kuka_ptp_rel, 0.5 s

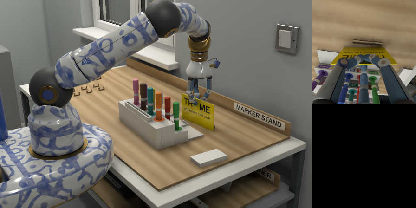R joints 31 58 61 82 128 -71 -28, 598 40 103, 0 0 -100, -43 -90 0, 4, tips 0 -8 148, 7 4 148, -11 7 148. Torso joints 584. Base. Camera -271 -960 612, 53 77 -37, 82 -57 -2

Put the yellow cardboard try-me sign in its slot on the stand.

PTP_REL {A1 0.29, A2 -1.17, A3 0.81, A4 -0.38, A5 0.95, A6 -1.29, A7 -0.44}
GRIP(0.9)
SET_thumb({thumb_x 0.0, thumb_y 8.7, thumb_z -8.1})
SET_index({index_x -18.1, index_y -10.2, index_z -11.6})
SET_middle({middle_x 19.2, middle_y -10.8, middle_z -10.5})
